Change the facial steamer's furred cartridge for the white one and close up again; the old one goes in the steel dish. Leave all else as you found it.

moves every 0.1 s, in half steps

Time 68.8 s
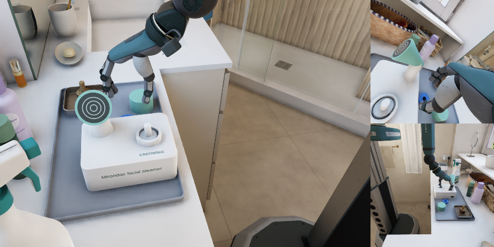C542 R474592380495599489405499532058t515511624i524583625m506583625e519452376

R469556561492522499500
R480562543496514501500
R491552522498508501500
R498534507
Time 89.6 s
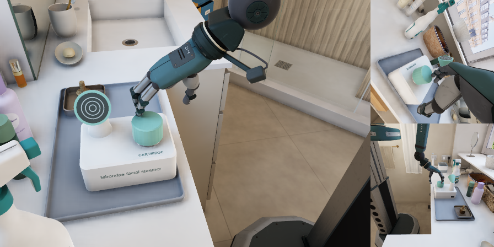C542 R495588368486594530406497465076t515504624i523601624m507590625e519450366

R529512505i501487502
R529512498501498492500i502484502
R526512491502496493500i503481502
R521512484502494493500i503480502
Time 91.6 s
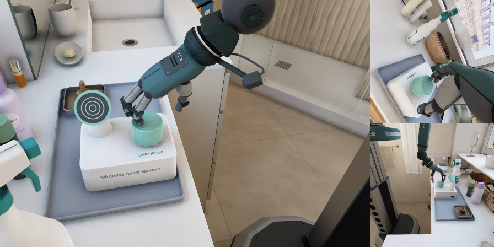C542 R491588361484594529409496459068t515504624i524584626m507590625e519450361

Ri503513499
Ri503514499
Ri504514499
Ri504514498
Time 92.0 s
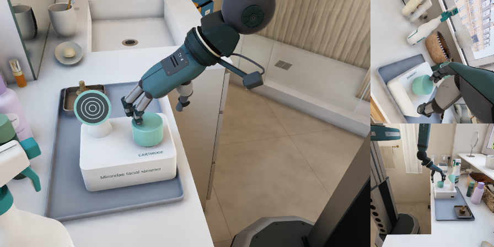C542 R491588361484594529409497459069t515504624i523586626m507590625e519450361

R494518515i505515498
R490518523502504493500i505515498
R489516528502506493500
R496516531502506493500i505514499
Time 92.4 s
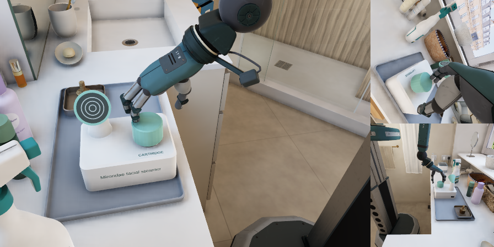C542 R491588363485595529408497461071t515504624i524591625m507590625e519450362

R503516533502506493500
R510516533502506493500
R515516529i503505499
R519514525502504493500i502499500
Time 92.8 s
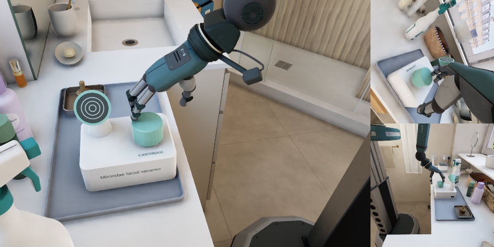C542 R493589366486595529407497464079t515504624i527605623m507590625e519450365

R524512522i500493501
R528510514i500487502
R529510505i499482503
R529510498501498494500i500479503
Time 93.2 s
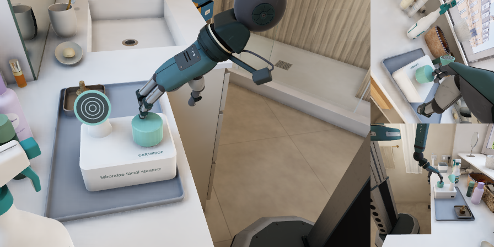C542 R498589367486595529406497465078t515504624i524604622m507590625e519451366

R524510492502496493500i500478503
R518512487502494493500i501477503
R512512483502492493500i502478502
R508514481502492493500i503479502
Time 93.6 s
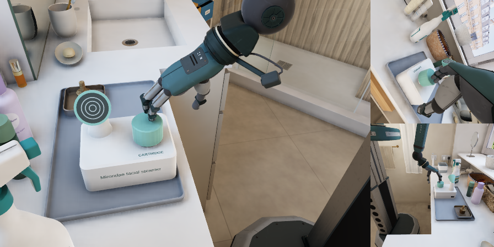C542 R499588363484594529408496461072t515504624i521592625m507590625e518451363

R501514482502492493500i503481501
R494516482
R488518487503494490500i504488500
R486518491i504493500
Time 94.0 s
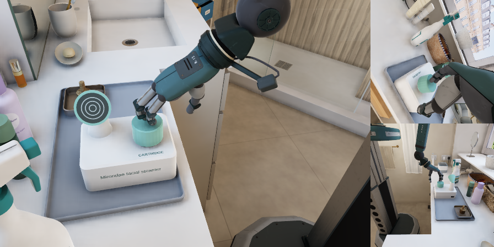C542 R496588359483594529409496458066t515504624i520579625m507590625e519451360

R483518498i505497501
R481518505i506501501
R481518512502500493500i506505502
R486520521502504493500i506508502
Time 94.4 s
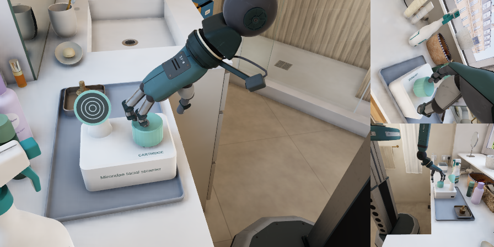C542 R491588359483594529409497458065t515504624i524577625m507590625e519450359

R491520524i505511501
R497522520502502493500i505511501
Ri504512500
Ri504513500
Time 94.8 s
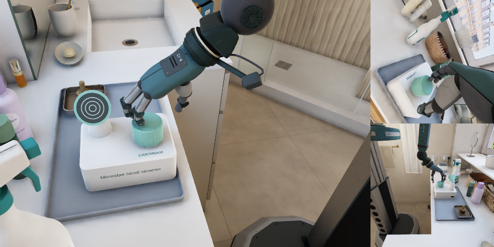C542 R491588360484594528409496459067t515504624i525581626m507590625e519450361

Ri503514500
R498518514i503515499
R498506514i504517499
R498500514i504517499
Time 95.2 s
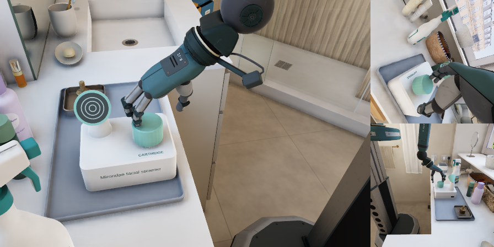C542 R491588361485594529409498459073t515504624i527594625m507590625e519450361

R498510511i502511498
R502518509i498498500
Ri497492501
R501510504i498489501
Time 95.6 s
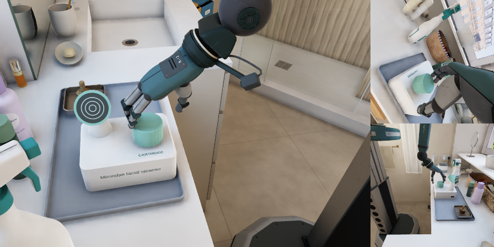C542 R491589361485594529409498459076t515504624i525599624m507590625e519451361

Ri498488501
Ri499487501
R504508512i500487502
R502508519502504496500i500486502m500500501
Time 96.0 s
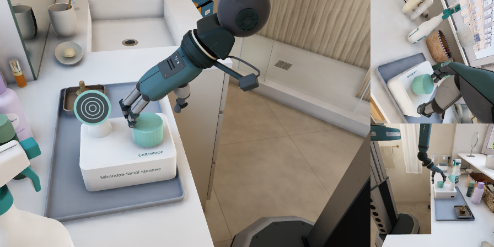C542 R490589362485594529409498459074t515504624i523596624m506590625e519451361

R499508526501506494500i500485502
R505510529501506494500i500484501
R515510529502506496500i501485501
R523510527502506496500i501486501
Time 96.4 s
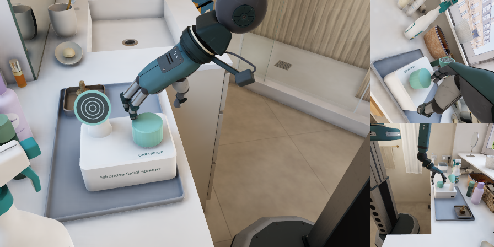C542 R490589367486594530407498464072t515504624i522592625m506590626e519451365

R529510521501504494500i502486501
R532510513501504494500i502485500
R536508505
R538508497501498494500i504487500
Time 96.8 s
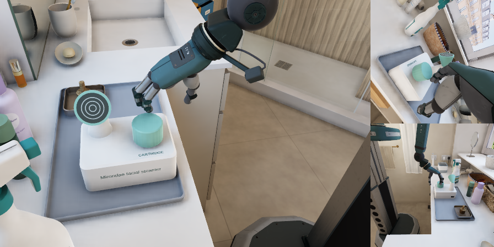C542 R496590370487595530406498467066t515504624i520580625m506590626e519451368

R530510487
R522508483502496496500i505501501
R514504482500494497500i504506501
R509502478500494497500i504509501
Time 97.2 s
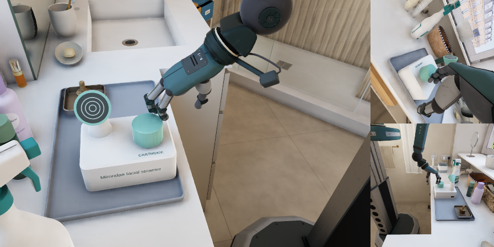C542 R501591366488595530407500463063t515504624i525577626m505586626e518452365

R503502475499494498500i503511500
R494504472500492500500i502512500m501505500
R485504474500492500500i502514500m502509500
R475504477500494500500i500516499m502513500
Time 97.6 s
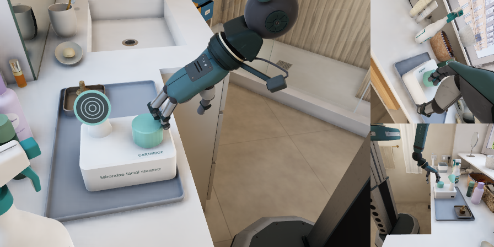C542 R501591361487595529409500459061t515504624i527581626m506579623e518453362

R467504483500496500500i499517498m502516501
R464504489500498500500i498514498m501517502
R463504498i499511499m500518502
R464504505i498508499m500519502
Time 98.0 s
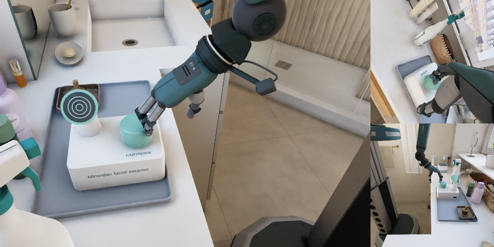C542 R496591359486595529410500457069t515504624i526594625m508583623e518452359

R466504511i497506499m499520502
R469504519500504500500i497503499m499521502
R476506521500506500500i497501500m498521502
R483506518i497499500m498520501
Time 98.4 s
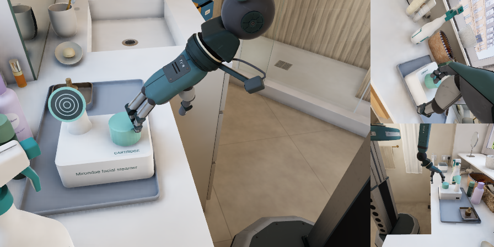C542 R493590361486594530409499458073t515504624i526596625m507587624e518452361

Ri496497500m499520501
Ri496496500m499520501
Ri496495501m500521501
Ri496495501
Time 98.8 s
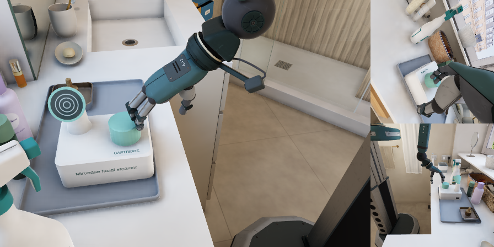C542 R493590361486594530409499458071t515504624i523591625m505587625e518452361

Rm501522500
R489506506t500498500i499501500m501525499
R496504498500500497500m501526499
R500494493i500503500
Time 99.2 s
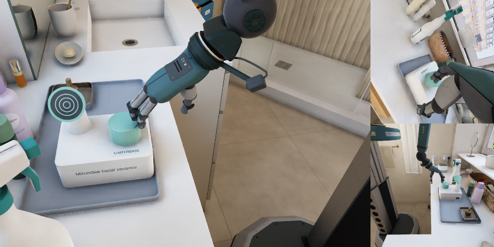C542 R494590361486595530409500458074t515502624i522591625m507591626e518451361

R498478494499500498500i502501500m500525498
R482474496501498504500m500517498
R464480495501496514500m500487501
R448490494501496522500m500481501
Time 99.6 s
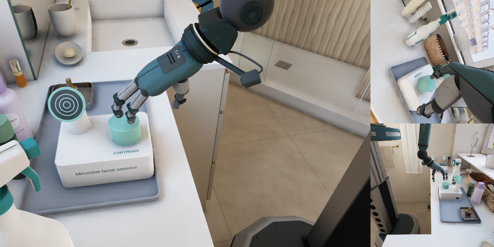C542 R488585360479593530410493457081t515502624i523592626m507603625e519448360

R441498495502496526500m500484500
R445502494503496523500
R458502494501498517500m500497500
R475502497501498512500
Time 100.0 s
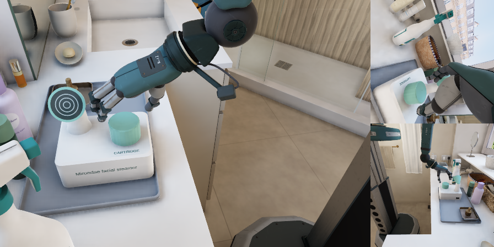C542 R476585358464588530413480454075t515502624i524592626m507592625e518454359

R492502499
R497500500500500503500
hold
hold
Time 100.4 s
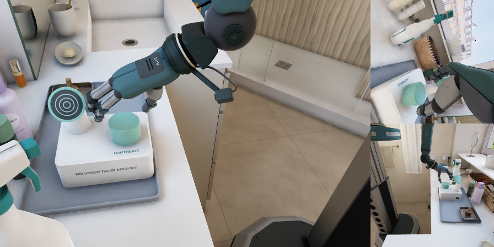C542 R476585358463588530414479454075t515502624i524592626m507592625e518455359

R502512499t500505500i500499500m500498500
R502526499t501518500i500493500m500492499
R501536502t500507500i500498500m500497500
R501536502t501517499i500490500m500490499
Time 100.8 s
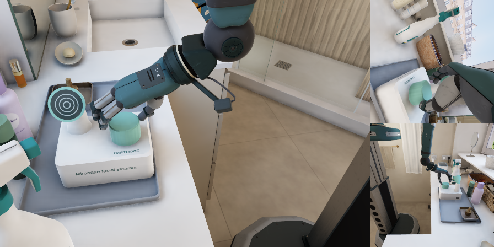C542 R476591358463588530414479454060t515512624i523588626m507587625e517460359

R500532500t500493500i500501500m500502501
R499524498t500490500
R499514498t501489500
Rt500496500
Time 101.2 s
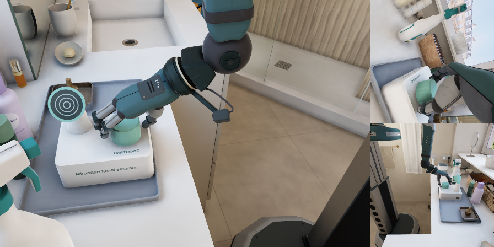C542 R476596358463588530414479454069t515504624i524588626m507588626e517465359

Rt501500500
Rt500501500
R500500500t500506500i500495500m500494500
Rt500512500i500489500m500488500
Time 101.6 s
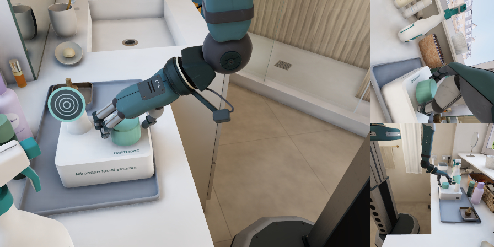C542 R476596358463588530414479454062t515508624i523585626m507585626e517465359

Rt500512500i500489500m500488500
Rt500511500i500490500m500500499
Rt500503500i500499500m499497499
Rt501512499i499496499m499492498
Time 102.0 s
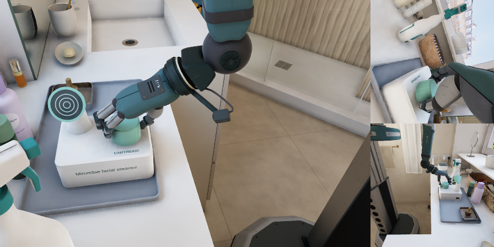C542 R476596358463588530414479454054t515512625i524581626m506582626e517465359

Rt501520496i499491498m499487497
Rt501521496i499489498m500487497
R500500500499502498500t502522496i499488499m500486497
R500498503492506496500m500486497
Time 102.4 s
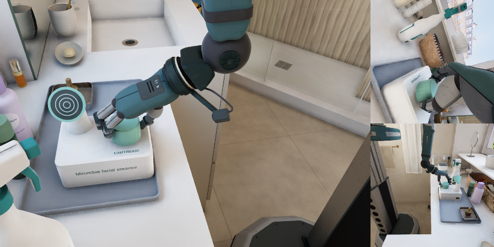C542 R476596358464589529413480455052t515513624i524580625m507581625e517465359

R500498503485514494500
R500498503478518491500
R498498504476522491500
R498500504475522494500
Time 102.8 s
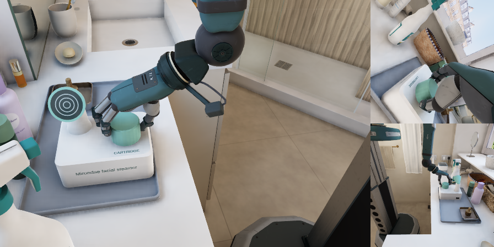C542 R476596358473594519406479471052t516513624i524580626m507581625e517463360

R500500503475522494500
R500500503475524494500
R501500504475524497500
R501500504474524499500
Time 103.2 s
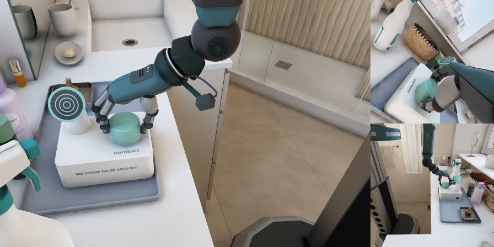C542 R476596359479598505402479492052t516513624i524580626m507581625e517462362

R501502504474524499500
R502502503476524501500
R502502503475524504500
R502502503475524504500
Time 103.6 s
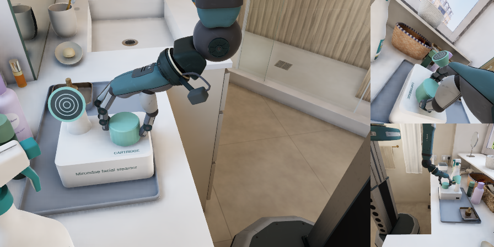C542 R476596359478597491403479514051t516514624i524580626m507580625e517463364

R502502503475522504500
R502502503475522507500
R504502502474522509500
R504504502477520510500
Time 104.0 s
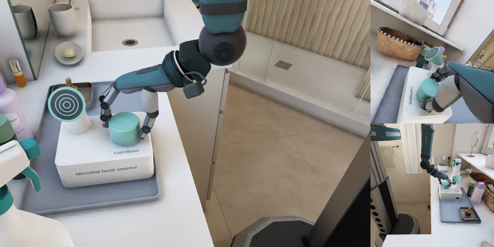C542 R476596359471593477408480533051t516514624i524580626m507580625e517465365

R504504502482516509500
R504502502489508506500
R503502500
hold
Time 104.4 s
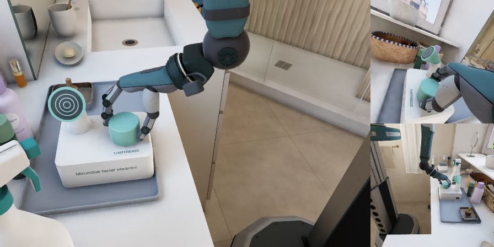C542 R476596359468591473410480540051t516514624i524580626m506580624e516467365

hold
R512502499t500527495i498485497m500486498
R522502499t500528494i498484497
R529502498i498483497m500484497
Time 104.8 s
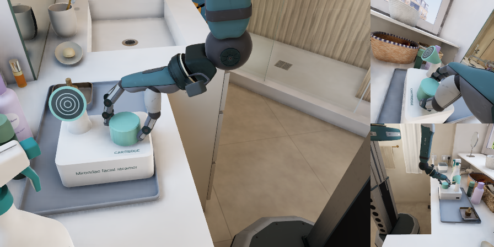C542 R477596359467591473411479540051t517516624i524582626m507582625e516467365

R534502499500500500500i498481497
R533500497
R530500497
R529500498
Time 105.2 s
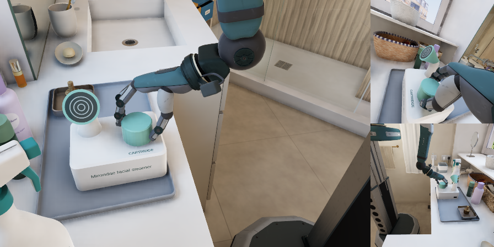C542 R482596359468591473411480540051t515516624i525582626m507582625e516468365

R530500497
R532500496
R528500497
R519500498
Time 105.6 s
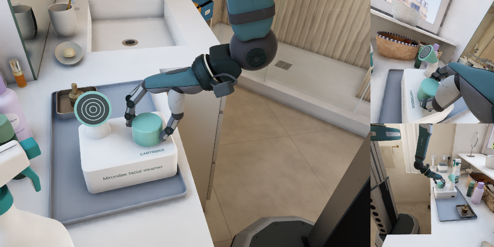C542 R487596359468591473410480540051t515516624i525581626m507582625e516468365

hold
hold
Rt501513498i498491499m500491499
Rt500499500i500499500m500499500
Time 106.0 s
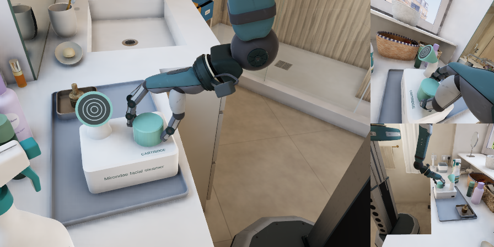C542 R487596359468591473410480540052t515515624i525582626m507582625e516468365

R508502497t500498500i500502500m500502500
Rt500496500i500503500m500503500
R504500499t500491500i500505500m500505500
Rt500493500i499504500m500504500
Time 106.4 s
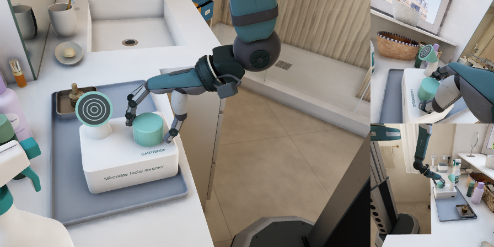C542 R488596359467591473411480540064t515509624i525589626m507588625e516469365

Ri498503499m499503500
Rm499499500
Ri500499500m500497500
Ri500496500m500497500
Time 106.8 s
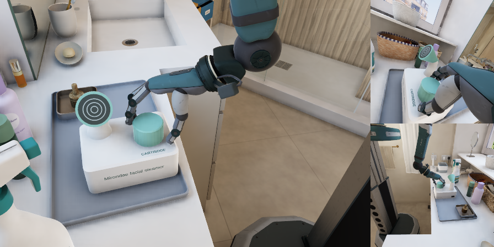C542 R488596359467591473411479540067t515507624i524590625m506588625e516469365

R499500498504496499500
R499498498512490496500
R498498497520484493500i500498500
R498498497524480492500
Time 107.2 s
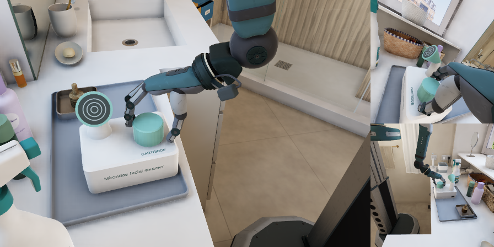C542 R488596359473594480407479529065t515507624i524587625m506587625e517467365

R498498497524478492500
R498498497524478495500i500498500
R498498497525478496500i500499500
R498498497525478496500
